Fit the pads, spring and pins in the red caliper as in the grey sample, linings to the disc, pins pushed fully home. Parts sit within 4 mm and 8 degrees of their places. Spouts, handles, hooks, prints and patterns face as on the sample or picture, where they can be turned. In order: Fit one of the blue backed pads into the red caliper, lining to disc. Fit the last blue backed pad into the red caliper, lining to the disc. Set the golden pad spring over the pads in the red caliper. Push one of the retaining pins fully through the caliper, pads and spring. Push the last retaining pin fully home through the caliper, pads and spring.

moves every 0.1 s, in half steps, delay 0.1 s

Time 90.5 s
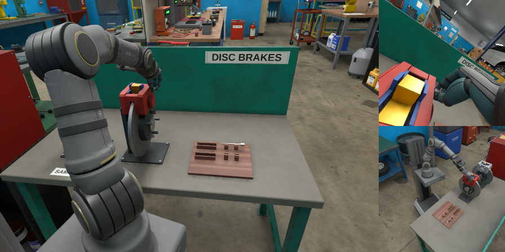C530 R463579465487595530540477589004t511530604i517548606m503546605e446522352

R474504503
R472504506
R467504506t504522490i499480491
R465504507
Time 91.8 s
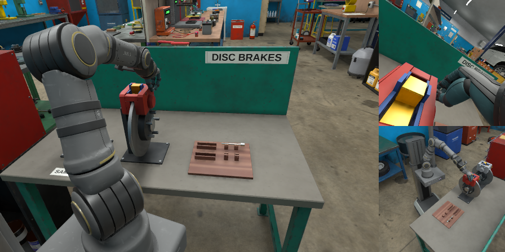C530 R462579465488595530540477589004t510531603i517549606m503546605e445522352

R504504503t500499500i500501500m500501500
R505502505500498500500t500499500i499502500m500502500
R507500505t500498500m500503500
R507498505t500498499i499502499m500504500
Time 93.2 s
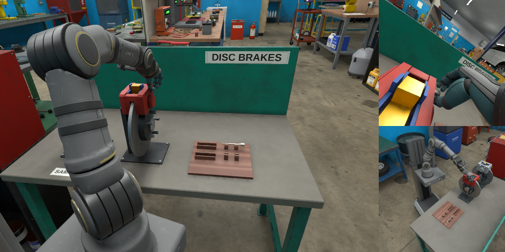C530 R463580465487595529540478589020t513523604i518556605m504556605e447522353

R544496494500498502500
R577498490501498504500
R605506487501496508500
R627522484501496508500
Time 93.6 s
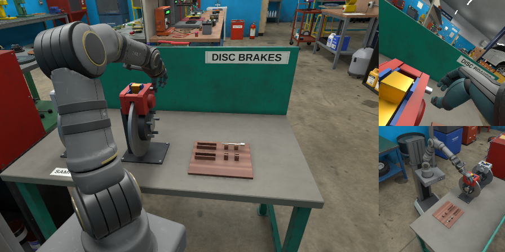C530 R470579465486595529539478589024t512521604i518558605m504558605e450522353

R637540485503496510500
R639558484503496508500
R639570486503496508500
R639578486503496508500e561534555
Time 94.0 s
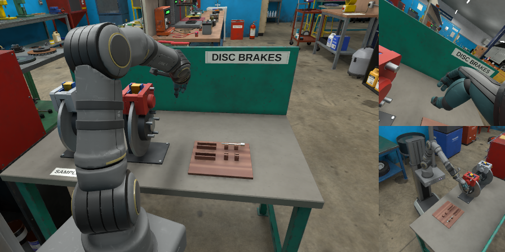C530 R492587462480593529538480590025t512521604i518558605m504558605e462523357

R640582488503496510500e564542560
R638582489503496510500
R636582489503496510500
R636582489
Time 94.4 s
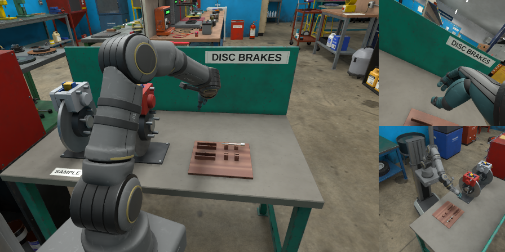C530 R511598461475592530537480591025t512521604i518558605m504558605e470528364

R635584487501498508500
R633584487501498508500
R633584487501496510500
R631586487503496510500
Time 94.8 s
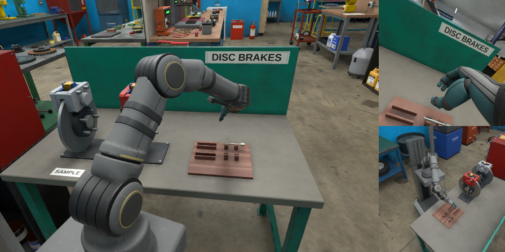C530 R531611459471591530536482591025t512521604i518558605m504558605e483539373

R627588488503496508500
R614590490503498508500
R594590492503498506500
R564580494503498506500
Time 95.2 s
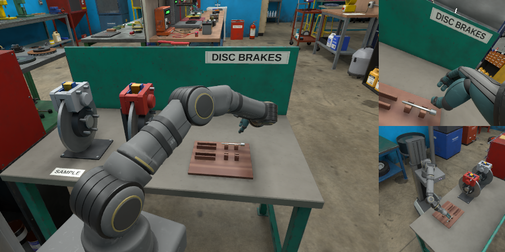C530 R552626457465589530535483592025t512521604i518558605m504558605e502563376

R536564495502498504500
R516538498
hold
hold
